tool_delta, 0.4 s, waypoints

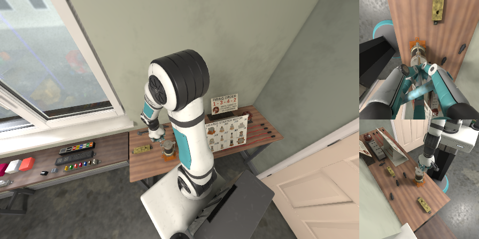R -135 710 427, 8 99 6, 66 -10 75, 1, tips 0 -10 147, 11 -5 148, 7 6 147, -3 6 148, -6 -3 148. Base. Camera 1008, 0 76 64, 100 0 0

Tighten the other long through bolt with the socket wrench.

R501498500502488607528t505524483i474509481m482474475r516467469l530510476 B500500500
